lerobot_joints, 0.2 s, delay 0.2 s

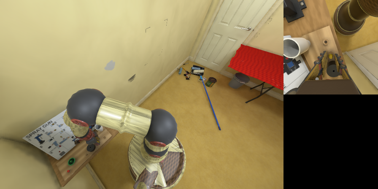R joints -28 4 60 92 0 23 139, 424 212 53, 1 0 -100, -93 36 -1, 27. Torso joints 276. Base. Camera 22 136 959, 37 -47 -80, -78 -62 0
{"j1.pos": -28.2, "j2.pos": 3.7, "j3.pos": 59.8, "j4.pos": 92.3, "j5.pos": 0.2, "j6.pos": 23.5, "j7.pos": 139.0, "grip.pos": 20, "t1.pos": 275.8, "forward.pos": 0.0, "left.pos": 0.0, "turn_left.pos": 0.0}

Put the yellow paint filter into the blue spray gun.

{"j1.pos": -28.2, "j2.pos": 3.8, "j3.pos": 59.8, "j4.pos": 92.3, "j5.pos": 0.1, "j6.pos": 23.4, "j7.pos": 139.0, "grip.pos": 5, "t1.pos": 275.8, "forward.pos": 0.0, "left.pos": 0.1, "turn_left.pos": 0.0}
